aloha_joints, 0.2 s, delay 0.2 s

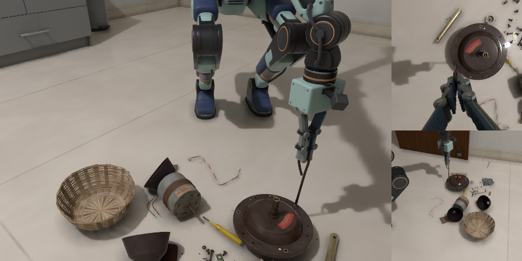R joints 18 89 36 74 -70 37 -154, 579 45 213, 5 1 -100, 34 -94 1, 4. Torso joints 5. Camera 1139 -259 636, -85 7 -53, 8 100 0
[0.322, 1.558, 0.621, 1.285, -1.220, 0.643, -2.691, 0.03, 0.005]

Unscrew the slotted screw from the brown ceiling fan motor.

[0.320, 1.542, 0.613, 1.301, -1.213, 0.638, -2.644, 0.00, 0.005]
